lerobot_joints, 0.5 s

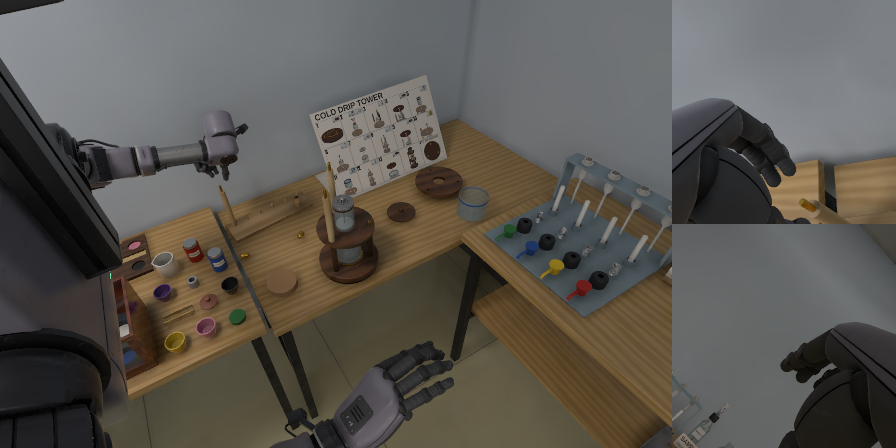R joints -35 12 138 146 8 -149, 399 -185 339, 87 -8 -49, 50 20 84, 96, tips 15 -12 123, 26 105 124, 5 106 125, -16 106 122, -40 102 103. L joints -13 59 92 27 -97 120, 307 686 232, 0 0 -100, 44 -90 0, 36, tips 15 -21 124, 23 -72 125, 5 -72 125, -11 -40 66, -27 -38 59. Torso joints 548. Base. Camera 218 -385 925, 28 67 -69, 88 -47 -10
{"right_j1.pos": -35.0, "right_j2.pos": 12.1, "right_j3.pos": 138.1, "right_j4.pos": 145.5, "right_j5.pos": 8.1, "right_j6.pos": -148.7, "right_grip.pos": 100, "right_thumb_x.pos": 15.0, "right_thumb_y.pos": -12.1, "right_thumb_z.pos": 123.1, "right_index_x.pos": 25.9, "right_index_y.pos": 105.4, "right_index_z.pos": 124.4, "right_middle_x.pos": 5.0, "right_middle_y.pos": 106.3, "right_middle_z.pos": 125.3, "right_ring_x.pos": -16.1, "right_ring_y.pos": 106.2, "right_ring_z.pos": 121.7, "right_little_x.pos": -39.7, "right_little_y.pos": 102.0, "right_little_z.pos": 103.2, "left_j1.pos": -12.7, "left_j2.pos": 59.3, "left_j3.pos": 92.4, "left_j4.pos": 26.8, "left_j5.pos": -96.9, "left_j6.pos": 119.8, "left_grip.pos": 37, "left_thumb_x.pos": 15.2, "left_thumb_y.pos": -21.3, "left_thumb_z.pos": 124.2, "left_index_x.pos": 22.7, "left_index_y.pos": -72.0, "left_index_z.pos": 125.0, "left_middle_x.pos": 5.0, "left_middle_y.pos": -72.0, "left_middle_z.pos": 125.1, "left_ring_x.pos": -11.3, "left_ring_y.pos": -40.0, "left_ring_z.pos": 65.8, "left_little_x.pos": -27.1, "left_little_y.pos": -37.9, "left_little_z.pos": 59.3, "t1.pos": 547.8, "forward.pos": 0.0, "left.pos": 0.0, "turn_left.pos": 0.0}

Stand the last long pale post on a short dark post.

{"right_j1.pos": -35.0, "right_j2.pos": 12.0, "right_j3.pos": 138.1, "right_j4.pos": 145.5, "right_j5.pos": 8.1, "right_j6.pos": -148.8, "right_grip.pos": 100, "right_thumb_x.pos": 15.0, "right_thumb_y.pos": -12.0, "right_thumb_z.pos": 123.1, "right_index_x.pos": 25.9, "right_index_y.pos": 105.4, "right_index_z.pos": 124.4, "right_middle_x.pos": 5.0, "right_middle_y.pos": 106.3, "right_middle_z.pos": 125.3, "right_ring_x.pos": -16.1, "right_ring_y.pos": 106.2, "right_ring_z.pos": 121.8, "right_little_x.pos": -39.7, "right_little_y.pos": 102.0, "right_little_z.pos": 103.2, "left_j1.pos": -11.8, "left_j2.pos": 59.3, "left_j3.pos": 88.9, "left_j4.pos": 27.7, "left_j5.pos": -96.4, "left_j6.pos": 120.6, "left_grip.pos": 37, "left_thumb_x.pos": 15.3, "left_thumb_y.pos": -20.8, "left_thumb_z.pos": 124.2, "left_index_x.pos": 23.2, "left_index_y.pos": -72.0, "left_index_z.pos": 125.0, "left_middle_x.pos": 5.0, "left_middle_y.pos": -72.1, "left_middle_z.pos": 125.1, "left_ring_x.pos": -11.5, "left_ring_y.pos": -40.4, "left_ring_z.pos": 65.7, "left_little_x.pos": -27.2, "left_little_y.pos": -37.9, "left_little_z.pos": 59.4, "t1.pos": 547.8, "forward.pos": 0.2, "left.pos": 0.1, "turn_left.pos": 0.0}
